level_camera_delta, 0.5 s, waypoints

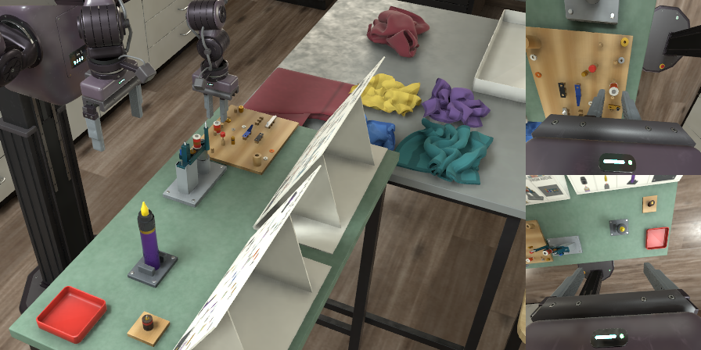R -269 719 1019, 0 100 0, -44 0 -90, 110. L -117 981 1446, 0 100 0, -90 0 44, 30. Base. Camera 1047, 0 63 77, 100 0 0

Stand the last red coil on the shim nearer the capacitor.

R500500500500500500500 L499526501500500500500 B500500500
